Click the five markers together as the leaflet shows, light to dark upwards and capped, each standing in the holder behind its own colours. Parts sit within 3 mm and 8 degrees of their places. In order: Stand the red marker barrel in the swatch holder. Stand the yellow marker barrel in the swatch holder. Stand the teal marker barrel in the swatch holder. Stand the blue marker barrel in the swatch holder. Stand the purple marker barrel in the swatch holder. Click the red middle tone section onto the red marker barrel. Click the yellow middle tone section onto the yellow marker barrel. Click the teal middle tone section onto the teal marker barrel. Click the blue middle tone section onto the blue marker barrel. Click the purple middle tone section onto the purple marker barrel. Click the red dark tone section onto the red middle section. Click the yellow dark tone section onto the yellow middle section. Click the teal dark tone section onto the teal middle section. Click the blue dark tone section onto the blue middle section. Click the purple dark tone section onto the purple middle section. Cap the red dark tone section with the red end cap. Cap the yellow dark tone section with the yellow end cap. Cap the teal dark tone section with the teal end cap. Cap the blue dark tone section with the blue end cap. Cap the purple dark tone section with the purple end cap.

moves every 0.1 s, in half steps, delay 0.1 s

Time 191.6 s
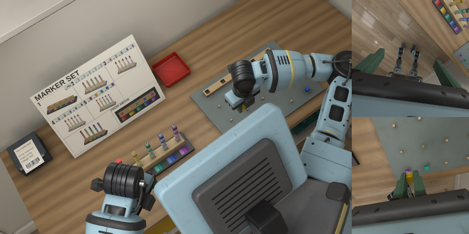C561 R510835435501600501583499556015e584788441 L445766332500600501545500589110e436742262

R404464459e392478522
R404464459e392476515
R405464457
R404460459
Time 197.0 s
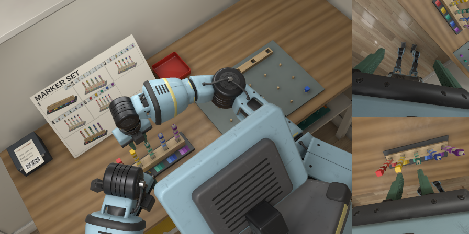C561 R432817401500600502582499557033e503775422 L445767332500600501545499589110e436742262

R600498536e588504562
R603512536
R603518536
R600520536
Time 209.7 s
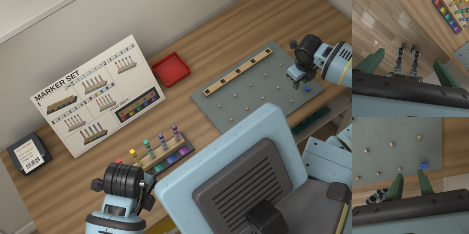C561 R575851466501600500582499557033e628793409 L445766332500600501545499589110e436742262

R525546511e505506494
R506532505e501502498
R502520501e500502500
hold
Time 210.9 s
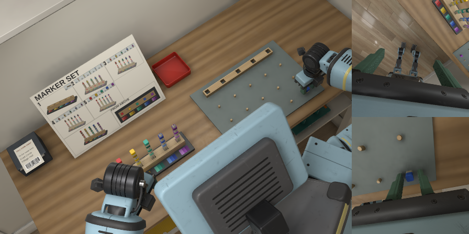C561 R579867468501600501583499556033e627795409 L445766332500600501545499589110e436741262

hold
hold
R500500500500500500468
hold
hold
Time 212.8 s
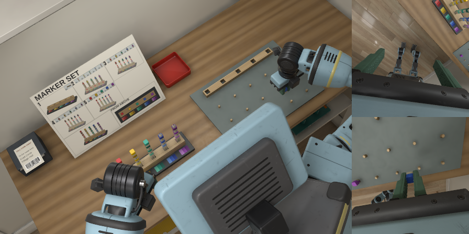C561 R550846456501600501583498556015e619793420 L445766332500600501545500589110e436741262

R405468460
R404468459
R402468458
R404468459
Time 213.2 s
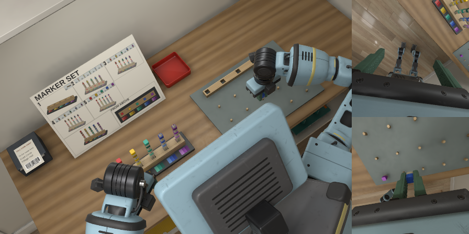C561 R531840448501600501583498556015e609791429 L445766332500600501545500589110e436742262

R404468459
R404468459
R402468460
R402468460
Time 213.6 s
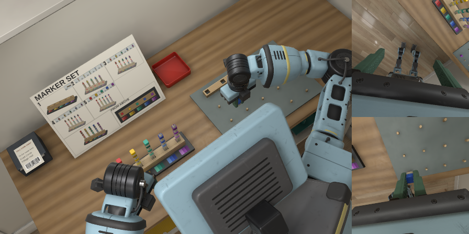C561 R510833439501600501583498556015e589788439 L445766332500600501545500589110e436742262

R404466459e397476521
R404468459e398472514
R404468459e396474506
R404468459e395478497
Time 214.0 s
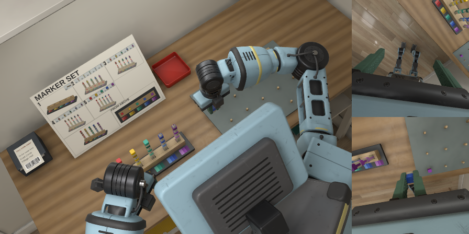C561 R486825430501600502583498556015e560782444 L445766332500600500545500589110e436741262

R404466459e399476488
R404470459e400474481
R401474459
R402482460
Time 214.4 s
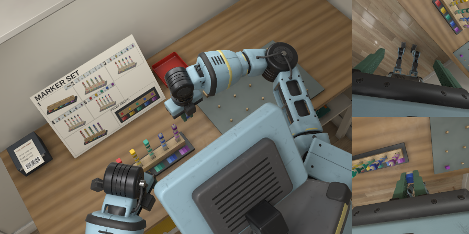C561 R467819422501600502583498556015e543778442 L445766332500600501545500589110e436742262

R405490460500498503500
R422514468
R445534477
R471542489
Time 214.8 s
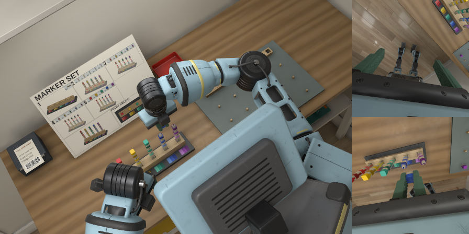C561 R447820414500600502582498557015e520777434 L445766332500600501545499589110e436742262

R491534498
R499518502
hold
hold
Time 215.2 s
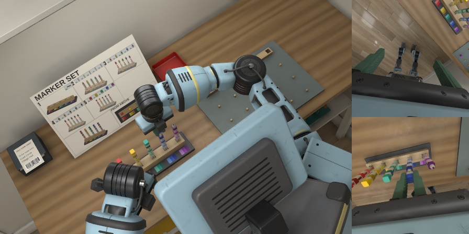C561 R445825413500600502582499557015e520779434 L445766332500600501545499589110e436742262

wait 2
R498506499
R497510498
R496516499
R497518500e500500500
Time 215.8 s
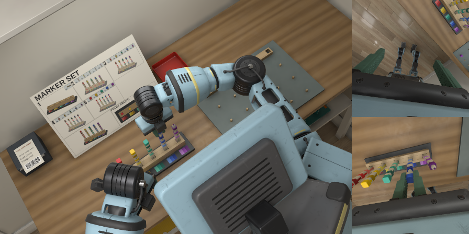C561 R445827413500600502582499557015e519780434 L445766332500600501545499589110e436742262

R500518500
R501516498
R500522500
R500522500
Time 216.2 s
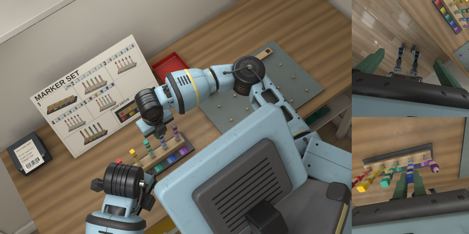C561 R445830413500600502582499557015e519780434 L445766332500600501545499589110e436742262

R502522501
R500518503
R500504503
R502490501
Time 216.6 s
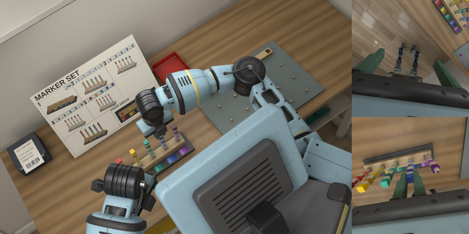C561 R445830413500600502582499557015e519781434 L446766332500600501545499589110e436742262

R500488500
hold
hold
hold
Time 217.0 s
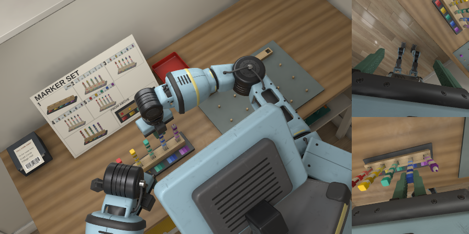C561 R445829413500600502582499557015e519780434 L445766332500600501545499589110e436742262

hold
R500506500
R500510500500500500518
R500508500
hold
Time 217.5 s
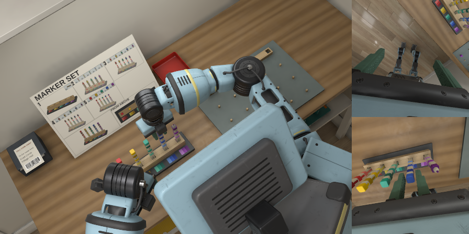C561 R445830413500600502582499557031e519781434 L445766332500600501545499589110e436742262

hold
R502496501
R506476502
R515456503
R548452508
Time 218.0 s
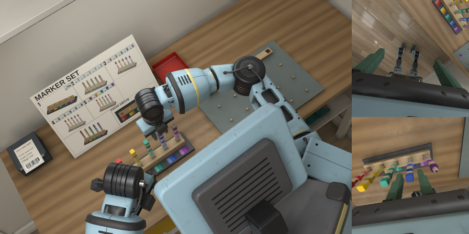C561 R445828413500600502582499557033e520780434 L445766332500600501545499589110e436742262

R581462515e571486532
R600484519e588496535
R607504519e598508532
R607516519e601514527
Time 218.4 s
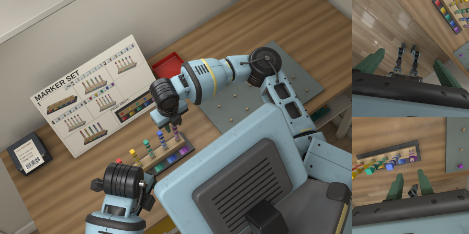C561 R464820416499600502582499557033e539778442 L446766332500600501545499589110e436742262

R605522520500500497500e602516520
R606526518
R604530517
R603536519
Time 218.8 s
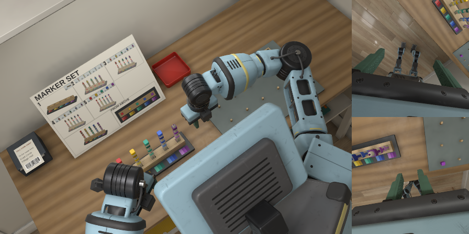C561 R484824420500600502582499557033e556781444 L445766332500600501545499589110e436742262

R597544520
R590554516
R584566514
R568578513
